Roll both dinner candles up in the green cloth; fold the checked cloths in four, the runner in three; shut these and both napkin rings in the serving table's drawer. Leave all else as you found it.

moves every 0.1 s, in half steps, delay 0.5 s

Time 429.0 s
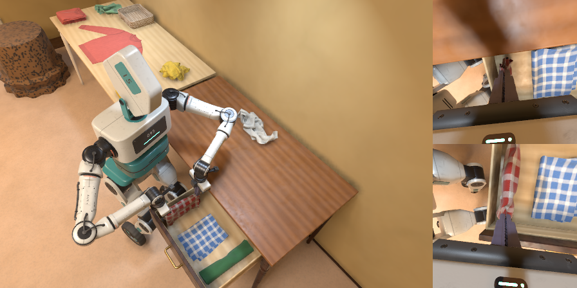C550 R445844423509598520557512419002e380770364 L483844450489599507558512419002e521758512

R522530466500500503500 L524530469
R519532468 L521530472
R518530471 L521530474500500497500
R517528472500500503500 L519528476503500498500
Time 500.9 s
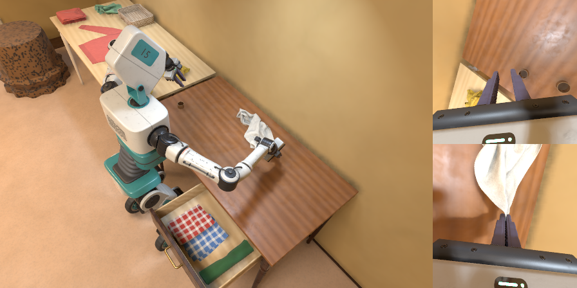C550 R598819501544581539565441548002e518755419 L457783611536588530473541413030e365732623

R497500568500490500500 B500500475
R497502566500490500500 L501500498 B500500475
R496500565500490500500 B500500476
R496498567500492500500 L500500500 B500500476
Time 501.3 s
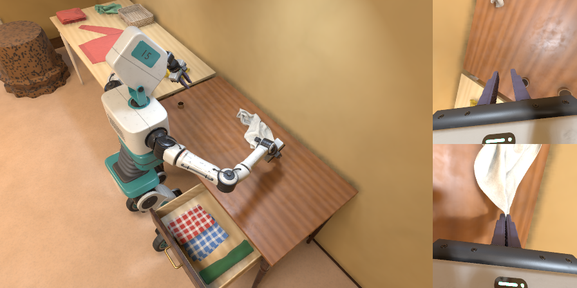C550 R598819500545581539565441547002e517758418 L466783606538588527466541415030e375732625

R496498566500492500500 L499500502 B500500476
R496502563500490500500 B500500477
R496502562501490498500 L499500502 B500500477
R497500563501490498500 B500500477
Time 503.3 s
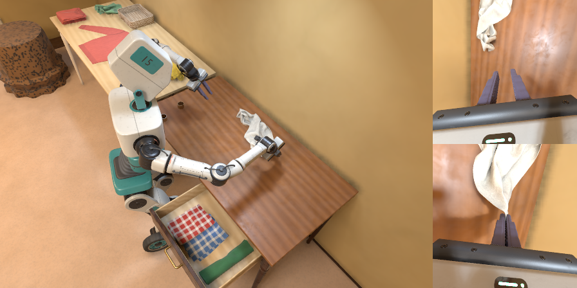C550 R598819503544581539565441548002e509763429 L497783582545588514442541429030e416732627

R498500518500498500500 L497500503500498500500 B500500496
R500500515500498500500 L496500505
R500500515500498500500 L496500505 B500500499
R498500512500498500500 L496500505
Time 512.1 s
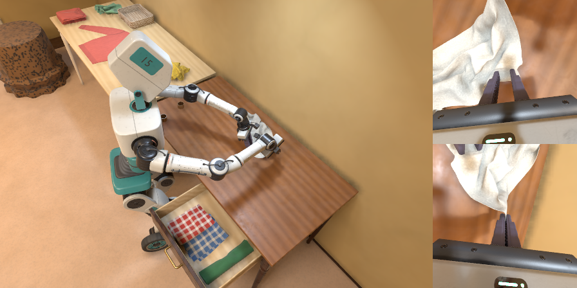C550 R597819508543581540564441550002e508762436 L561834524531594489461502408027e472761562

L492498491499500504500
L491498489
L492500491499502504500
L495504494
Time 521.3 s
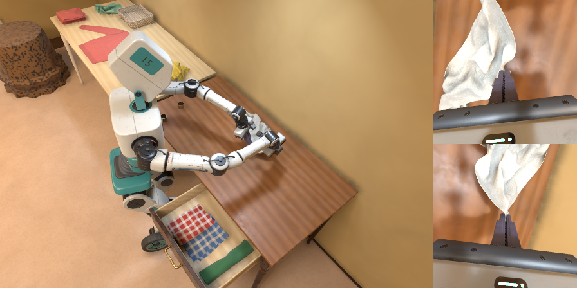C550 R594816502531588535567453557002e509757440 L558824527534594501443521421002e472753566

R473470492499512496500 L485456522508514496500
R470466497499514496500 L483456520508514496500
R466462500500516494500 L483456522508514496500
R463456503500516494500 L482454524508514496500
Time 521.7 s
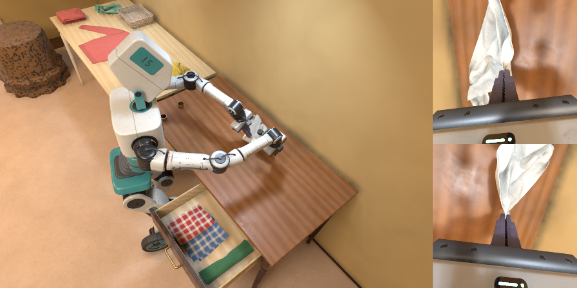C550 R589811498523592532569461562002e509753439 L556812533539592511432536436002e471745572

R460454507500516494500 L482454524506514495500
R459450510500518492500 L482454524506514495500
R457448512501520490500 L482454526506514495500
R454446513503520490500 L482456526506514495500
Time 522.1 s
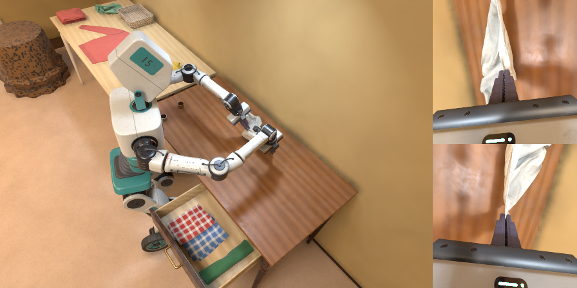C550 R584804496528592529573460556002e508752428 L553803537543589512427543447002e469739580

R453444515503520490500 L482454526506512495500
R455444515503518490500 L480458523506512495500
R472466510504510495500 L487474515
R491490503503504499500 L496492505
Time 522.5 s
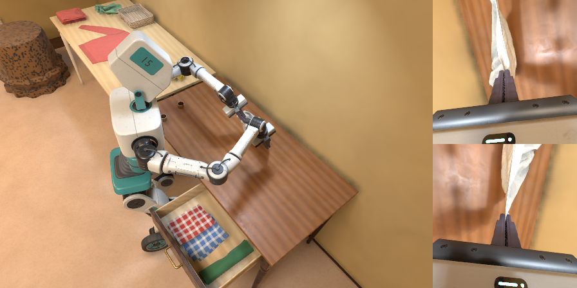C550 R574793497539589524577454545002e506746420 L549791543548587512423549459002e463732590

hold
hold
hold
hold
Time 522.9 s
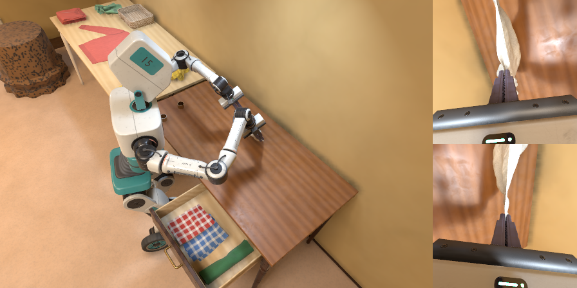C550 R565782500548585520579448534002e506743419 L545782548552584510422553467002e459729596

hold
hold
hold
hold
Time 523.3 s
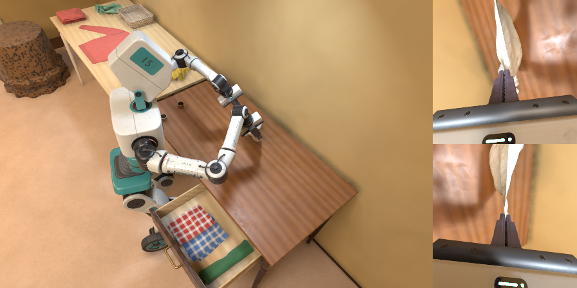C550 R564781500549585520579447532002e506742419 L545781549552584510421553468002e458728597

hold
hold
hold
hold
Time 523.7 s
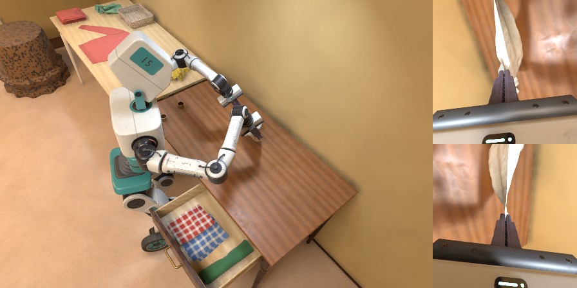C550 R564781501549585520579447532002e506742419 L544781549553584510421553468002e458728597

hold
R487472515501502496500 L490472518501504496500
R472446529503504490500 L483444535503506490500
R465432537502504488500 L477430541504504489500
R468434534504506489500 L480432538505504489500
R474432530505506491500 L484432533505504491500
R475430526504504489500 L485430529505504489500
R478430523504504489500 L485428527505504489500
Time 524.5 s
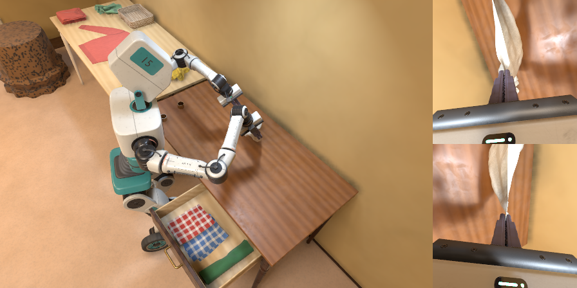C550 R563779501550584520579446531002e506741419 L544779550554584510422554469002e457728598

R484430518504504489500 L489428522505504489500
R490428514504504489500 L493426515505504489500
R493426508504502487500 L495426509506502487500e479470502
R497424503505502485500 L499422504505500485500
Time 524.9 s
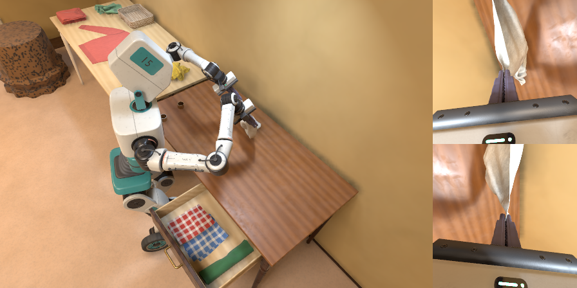C550 R557764509557579520575439526002e506734425 L540764558561579511425561473002e448723606

R500422500505500483500 L500420500505500483500
R500418500505500483500 L500418500506500481500
R500416500506500481500 L500416500506500481500
R499414502506500481500 L500414500506500481500
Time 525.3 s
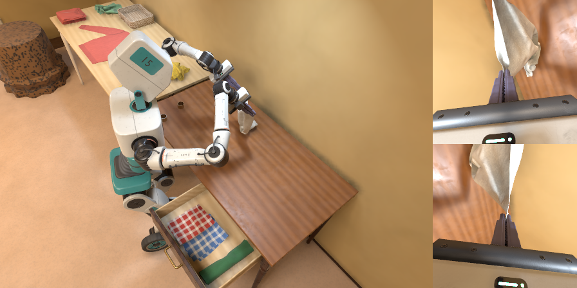C550 R553748513565573520570432523002e505727430 L537748563567573512430568478002e443718609

R500414500506500481500 L500414500506500481500
R500414500506500481500 L500416500507500479500
R500416500506500481500 L500416500507500479500
R500420500506500481500 L500418500506500481500
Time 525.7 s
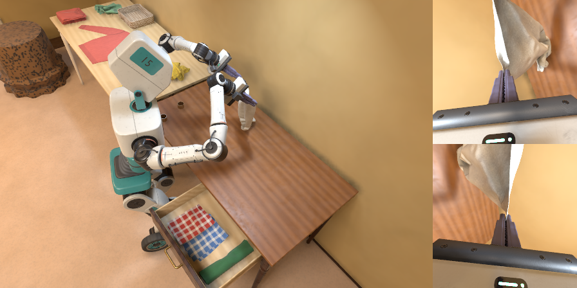C550 R552731513573564523561423520002e503720430 L537731563576564514439577481002e439712608

R500424500506500481500 L500424500506500481500e486476490
R500428500506500481500 L500428500506500481500
R498430499505500483500 L496430499505500483500
R494432498505500483500 L494432498505500483500
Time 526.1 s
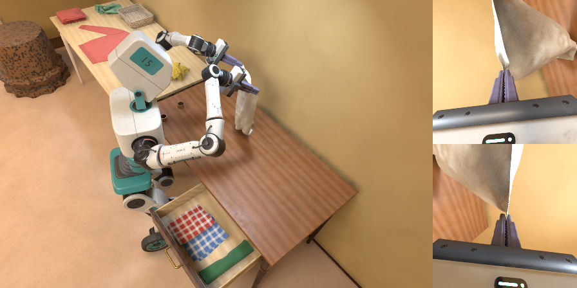C550 R552712514582552525550415516002e500713431 L537713564584551517451586485002e437707606

R490434497505500483500 L490434497505500483500
R489436496505500485500 L489436496505500485500
R487438496505500485500 L487438496505500485500
R485442495505500485500 L485442495505500485500
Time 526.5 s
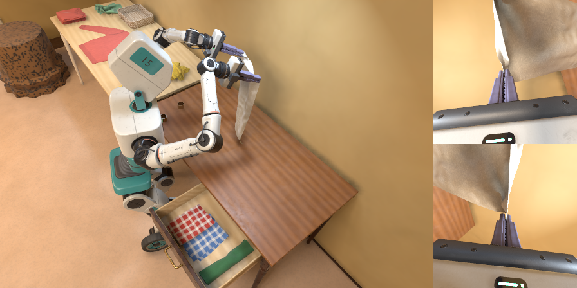C550 R552695514588539527537408512002e497708431 L537696564590538519463592489002e434702604

R485448495505500485500 L485446495505500485500
R490468499 L490468497503500490500
hold
R502500501
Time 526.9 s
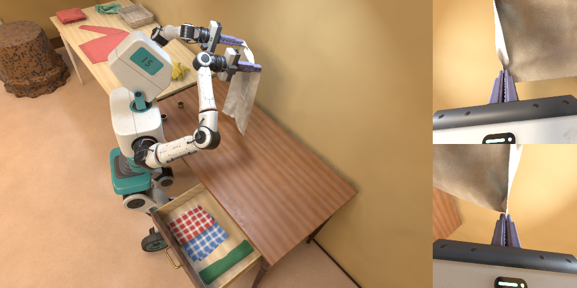C550 R550681513592527528526404509002e495704431 L535681563594527520474596492002e432699603

L502500501
hold
hold
R500500500
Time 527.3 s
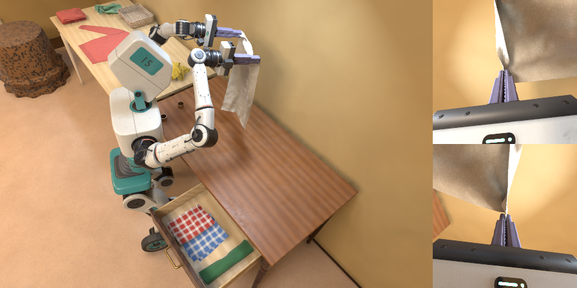C550 R547670512594518529517402506002e492701431 L532671562596517520483598495002e431697602

hold
hold
hold
hold
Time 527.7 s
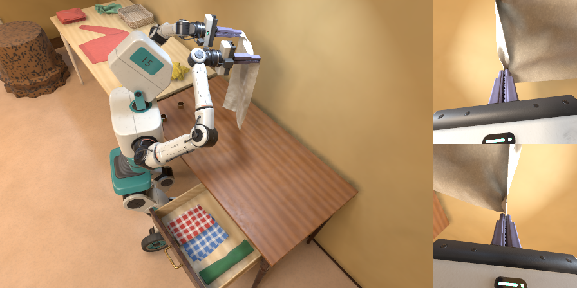C550 R548670512594518529517402506002e492701431 L532670562596517520484599495002e431697602

hold
hold
hold
hold
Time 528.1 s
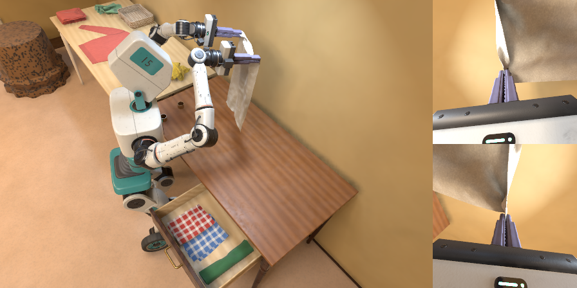C550 R548670512594518529517402506002e492701431 L532670562596517520484599495002e431697602

hold
hold
hold
hold
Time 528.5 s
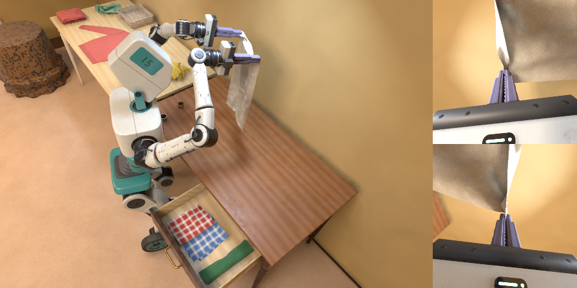C550 R548670512594518529517402506002e492701431 L532670562596517520484599495002e431697602

hold
hold
hold
hold
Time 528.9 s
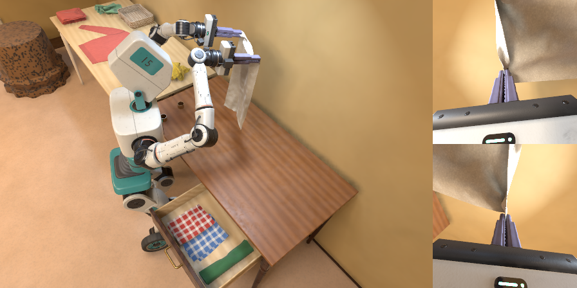C550 R548670512594518529517402506002e492701431 L532670562596517520484599495002e431697602

hold
hold
hold
hold
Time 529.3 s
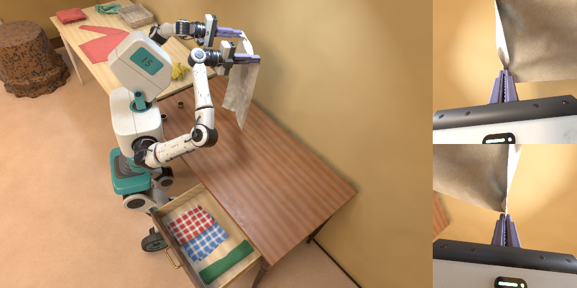C550 R548670512594518529517402506002e492701431 L532670562596517520484599495002e431697602

hold
hold
hold
hold
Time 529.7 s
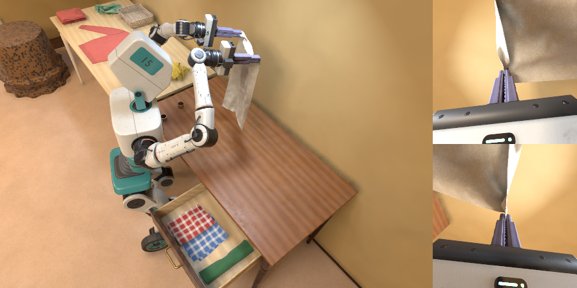C550 R548670512594518529517402506002e492701431 L532670562596517520484599495002e431697602

hold
hold
hold
hold
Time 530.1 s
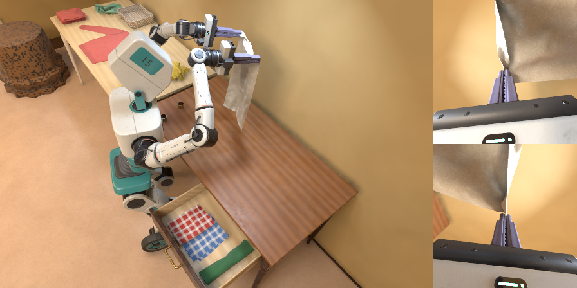C550 R548670512594518529517402506002e492701431 L532670562596517520484599495002e431697602

hold
hold
hold
hold
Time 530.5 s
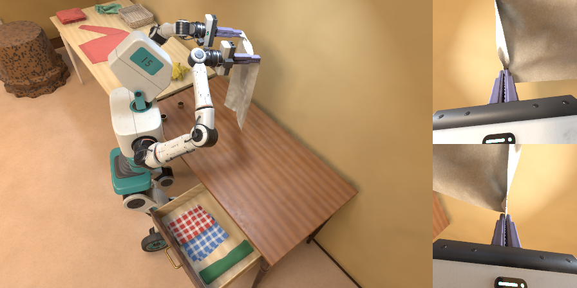C550 R548670512594518529517402506002e492701431 L532670562596517520484599495002e431697602

hold
hold
hold
hold
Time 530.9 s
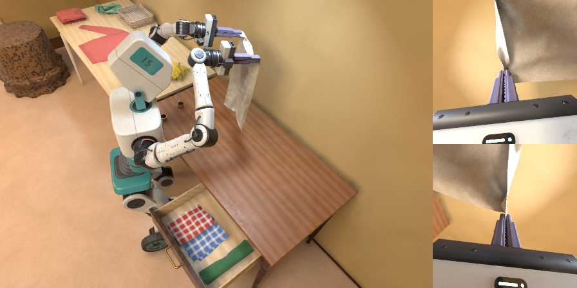C550 R548670512594518529517402506002e492701431 L532670562596517520484599495002e431697602

hold
hold
hold
R485506489500502506500 L491510489500502506500
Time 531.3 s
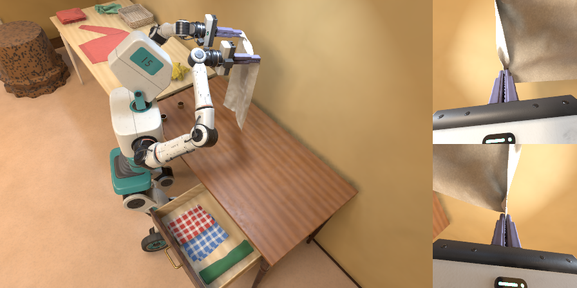C550 R548670512594518529517402506002e492701431 L532670562596517520484599495002e431697602

R472514477500504513500 L484520478498504512500
R463516470499506516500 L481522473500506515500
R465516470497508516500 L483524474499508516500
R467516473497508516500 L482526476499506516500
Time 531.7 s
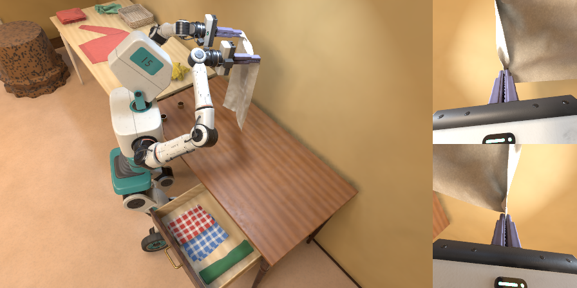C550 R548670512594518529517402506002e492701431 L532670562596517520484599495002e431697602

R467516473499508516500e481480492 L483524474498506514500
R465518470500508515500e473474485 L481524473498508514500
R465516470498510514500e470472482 L481524473499508516500
R467516473497510516500e471474487 L482524476499508516500
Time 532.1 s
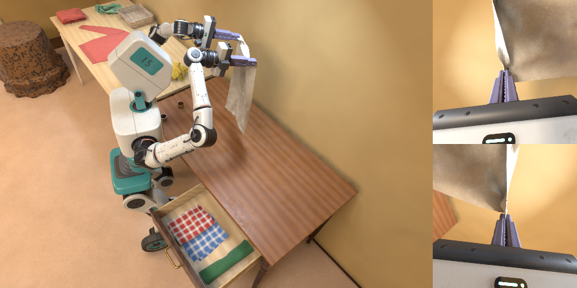C550 R543673508593525527524403505002e491700430 L529674558595524518476597495002e431696601

R467516471497508516500e471476487 L482522476498508514500
R467518471498508514500e469478484 L483524474498508514500
R465518472498510514500e469476486 L483524474500508515500
R465516472498510514500e468478488 L483524474498508514500
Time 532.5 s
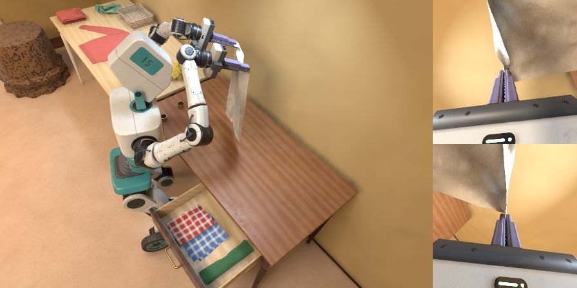C550 R535676502591536521535407505002e487696428 L525679553593535512465594495002e431695600

R465516470497510516500e468480488 L482524476497508516500
R467516471497510516500e468480488 L482526476497508516500
R467516471498510514500e468480488 L483524474498510514500
R465516472496510513500e469484491 L481524473498510514500
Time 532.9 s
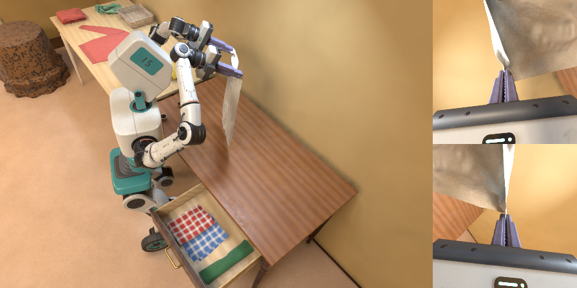C550 R528680496588545514545411504002e481690425 L521684547589545506455589497002e432695598

R468516475496510511500e476488495 L482522476498508512500
R479510485498506508500 L490514486498504508500
L497506495499502504500
hold
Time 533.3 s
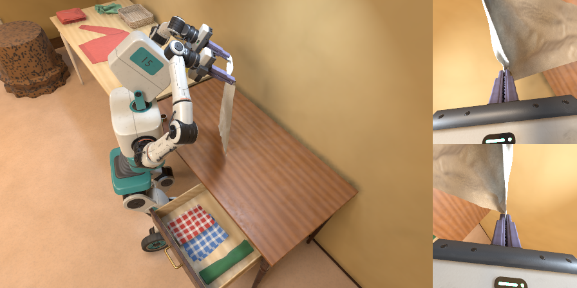C550 R520684490583555506555416501002e474686422 L518689541584555500445584498002e433695597

hold
hold
hold
hold
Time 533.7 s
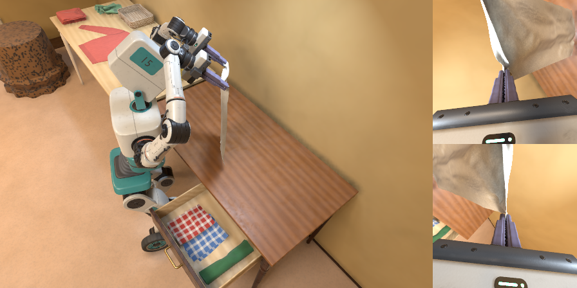C550 R514687485579561500561421500002e469683420 L514694537579561494439579500002e434695596

hold
hold
B500500495
B500500486
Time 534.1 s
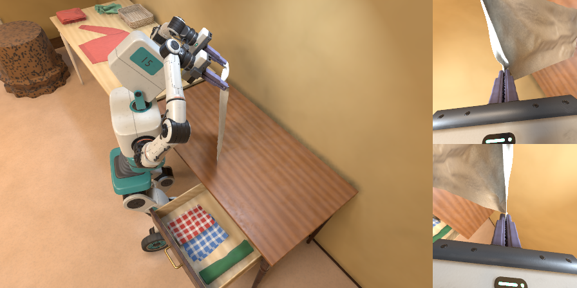C550 R514687485579562500562421500002e469683420 L514694536578562494438579500002e434695596

R501500498 B500500475
R501500496 B500500465
L501500498 B500500456
R499500498 B500500448
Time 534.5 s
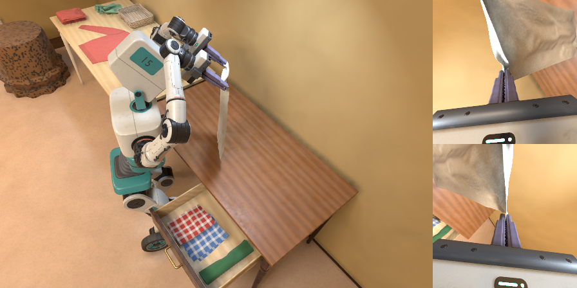C550 R514687485579562500562421500002e469683420 L514694537578562494438579500002e434695596

B500500441
R498498498500502500500 L500500498 B500500435
B500500429
B500500425
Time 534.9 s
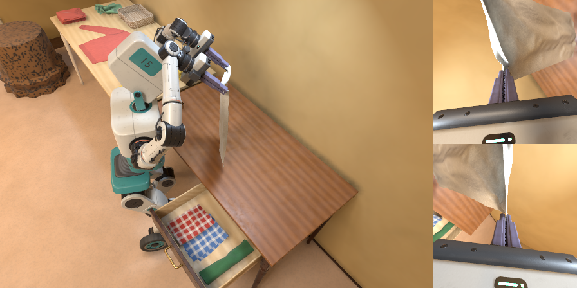C550 R513687477579562494561421495002e464683416 L517694529578562489438579505002e441695594

B500500422
B500500420
B500500420
B500500422
